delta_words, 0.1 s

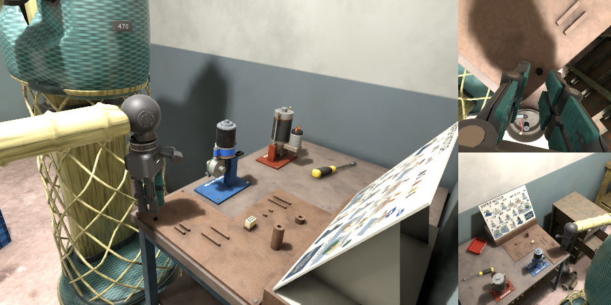R -171 441 598, 5 100 -3, -20 -2 -98, 24. Base. Camera 490, 3 43 90, 100 -6 0

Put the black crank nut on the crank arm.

R left 2 down 11 near 6 tipaway 2 ccw 1 tipleft 3
